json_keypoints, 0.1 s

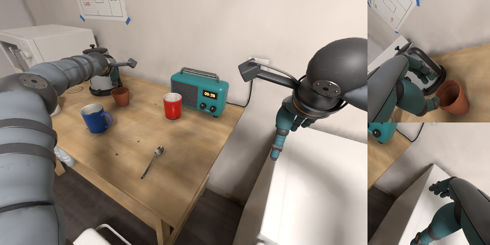R 483 8 1039, 0 0 -100, 100 0 0, 96, tips 15 -12 123, 21 106 124, 4 106 125, -13 107 122, -28 104 102. L 560 654 1009, 30 33 -90, -63 -64 -44, 34, tips 15 -22 124, 24 -71 126, 7 -71 125, -10 -40 66, -21 -39 60. Camera 129 48 1300, 68 41 -61, 52 -85 0
{"right": {"points": [483.7, 8.2, 1159.1, 425.4, 8.1, 1039.3, 541.4, 8.0, 1039.0], "thumb": [14.9, -12.0, 123.1], "index": [21.1, 105.6, 124.2], "middle": [3.9, 106.3, 125.3], "ring": [-12.6, 106.7, 121.6], "little": [-28.2, 104.4, 102.2]}, "left": {"points": [524.6, 615.0, 1116.1, 543.3, 637.3, 996.6, 577.3, 671.6, 1020.5], "thumb": [15.1, -22.4, 124.2], "index": [23.8, -70.8, 125.6], "middle": [6.5, -71.5, 125.2], "ring": [-9.6, -39.9, 66.2], "little": [-21.4, -39.5, 60.0]}}

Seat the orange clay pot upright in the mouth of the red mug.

{"right": {"points": [483.7, 8.5, 1152.2, 425.6, 8.6, 1032.2, 541.6, 8.5, 1032.1]}, "left": {"points": [524.4, 614.6, 1115.3, 543.2, 637.1, 995.9, 576.9, 671.3, 1019.7], "thumb": [15.2, -22.5, 124.3], "index": [23.8, -70.9, 125.7], "middle": [6.5, -71.2, 125.3], "ring": [-9.7, -40.0, 65.4], "little": [-20.7, -39.4, 59.7]}}
